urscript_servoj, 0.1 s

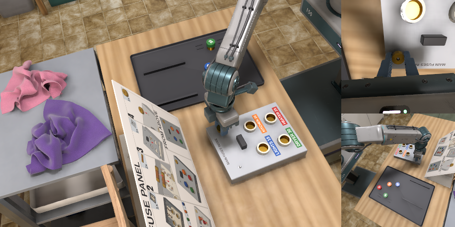R joints -4 62 41 62 -39 68 -141, 668 264 54, 0 0 -100, -8 100 0, 23. Torso joints 480. Camera 906 787 999, -10 -55 -83, -93 34 -11
servoj([-0.0752, 1.0874, 0.7193, 1.0872, -0.6791, 1.1867, -2.4665])
rq_move(201)
set_torso([0.480])

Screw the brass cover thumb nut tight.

servoj([-0.0784, 1.0852, 0.7116, 1.0870, -0.6714, 1.1843, -2.4301])
rq_move(254)
